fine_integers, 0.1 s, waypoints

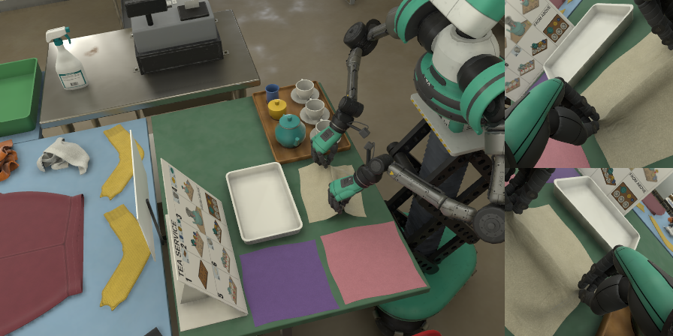R 372 -86 49, 0 1 -100, 96 26 0, 0, tips 15 34 123, 23 46 124, 4 46 124, -13 46 122, -28 49 110. L 382 90 49, 1 1 -100, -97 26 -1, 0, tips 15 -35 124, 22 -47 124, 4 -46 125, -12 -47 122, -28 -49 110. Base. Camera 778 996 1282, -10 -67 -73, -97 22 -7
37168,-8631,4859,-19025,-24905,-110,0,1510,3421,12337,2268,4648,12433,431,4562,12414,-1261,4646,12191,-2785,4909,10964,38206,9027,4916,-19078,24789,-47,0,1525,-3500,12402,2223,-4660,12445,421,-4577,12479,-1210,-4662,12181,-2781,-4886,10964,0,0,0

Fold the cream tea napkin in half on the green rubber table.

37168,-8631,5659,-19074,-24918,-175,0,1622,4833,11861,1957,3828,12063,433,4324,12289,-1261,4638,12191,-2776,4905,10964,38206,9027,5716,-19150,24867,105,74,1667,-5073,11860,1998,-3761,12041,477,-4307,12280,-1210,-4655,12182,-2773,-4882,10964,48,39,-8
